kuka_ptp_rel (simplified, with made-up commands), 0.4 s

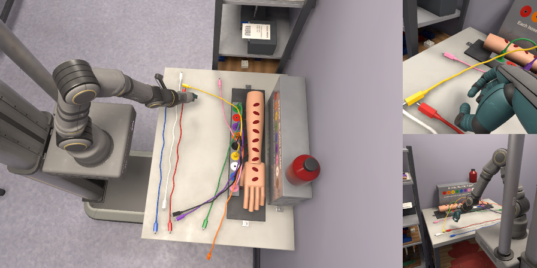R joints -16 17 19 139 15 -17 22, 374 250 878, -6 42 -91, 100 5 -4, 6, tips 15 26 91, 15 53 92, 5 36 62. Torso joints 552. Base. Camera 485 -286 1901, -3 35 -94, 100 8 -1

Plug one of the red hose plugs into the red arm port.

PTP_REL {A1 -1.86, A2 4.66, A3 -0.13, A4 -0.72, A5 1.32, A6 -4.40, A7 0.18}
GRIP(5.9)
